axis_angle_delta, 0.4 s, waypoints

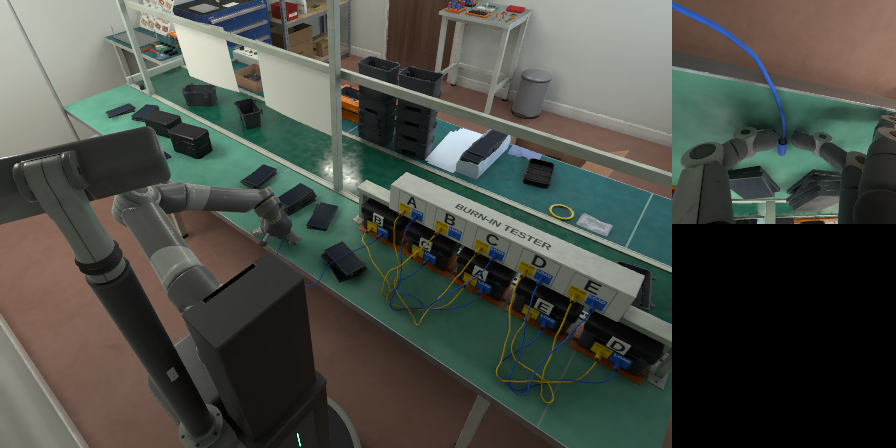R 410 -475 756, 14 -32 -94, 97 22 7, 16, tips 0 -20 157, 30 123 159, 0 19 160, -30 125 157. Base. Camera -519 213 1868, 51 -53 -68, -74 -67 -3

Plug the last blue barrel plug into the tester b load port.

position: 0.0 0.0 -0.1; rotation: 0.60 -0.74 -0.29 0.1; gripper: 0.5; thumb: 0.0 0.5 0.1; index: 0.0 0.3 -0.3; middle: 0.0 -0.7 0.0; ring: 0.0 -0.1 0.0
base: 0.0 0.0 0.1
